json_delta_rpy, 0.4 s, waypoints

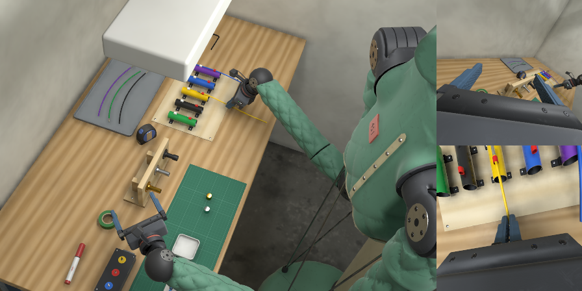R 436 -605 32, 45 -15 -88, -33 -94 0, 4. L 741 -12 254, 44 -89 -11, -88 -45 15, 110. Base. Camera 612 730 1597, -7 -59 -81, -100 -1 9

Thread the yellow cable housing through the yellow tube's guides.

{"right": {"position": {"x": 4.7, "y": -0.8, "z": 3.3}, "rotation": {"roll": 0.3, "pitch": 1.3, "yaw": 0.0}, "grip": 0.00}, "left": {"position": {"x": 0.1, "y": 0.0, "z": -0.1}}, "base": {"forward": -0.1, "left": -0.1, "turn_left": 0.0}}
